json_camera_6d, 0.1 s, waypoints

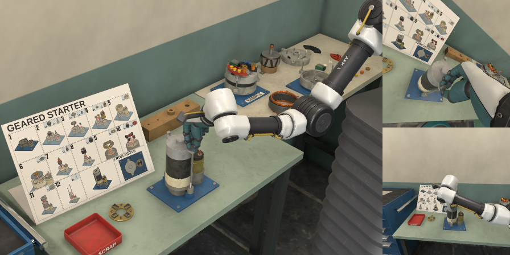R 6 52 1546, -4 83 56, -46 -51 73, 5, tips 15 36 124, 24 55 126, 6 56 125, -10 41 66, -22 39 59. Base. Camera 1107, 5 -83 -56
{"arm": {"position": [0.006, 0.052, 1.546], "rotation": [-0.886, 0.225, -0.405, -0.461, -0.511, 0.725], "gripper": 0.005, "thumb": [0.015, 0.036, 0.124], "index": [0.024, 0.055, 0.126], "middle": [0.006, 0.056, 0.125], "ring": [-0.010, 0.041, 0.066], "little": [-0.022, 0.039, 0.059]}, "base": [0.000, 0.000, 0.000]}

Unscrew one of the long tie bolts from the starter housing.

{"arm": {"position": [0.008, 0.051, 1.547], "rotation": [-0.332, 0.512, -0.792, -0.942, -0.217, 0.254], "gripper": 0.000, "thumb": [0.016, 0.049, 0.121], "index": [0.023, 0.049, 0.123], "middle": [0.006, 0.050, 0.123], "ring": [-0.010, 0.041, 0.061], "little": [-0.021, 0.040, 0.056]}, "base": [0.000, 0.000, 0.000]}
